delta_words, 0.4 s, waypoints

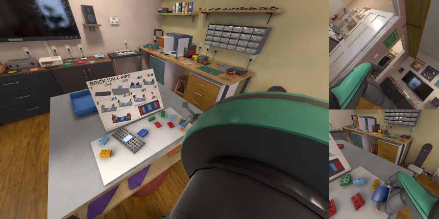R 143 496 511, -42 86 30, 57 -1 82, 26, tips 15 19 124, 15 76 125, 6 44 64, -10 41 58, -22 41 52. L -484 129 -273, -31 2 95, 93 22 30, 96, tips 15 12 123, 21 -106 124, 4 -106 125, -13 -107 122, -28 -104 102. Base. Head -51 36. Camera 554, 2 62 79, 100 -4 0

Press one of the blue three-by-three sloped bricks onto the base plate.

R left 90 up 10 near 40 tipnear 1 close 15t502520495i502480496m500501499r499503498l500500499 L left 1 down 1 tipaway 0 B500500500
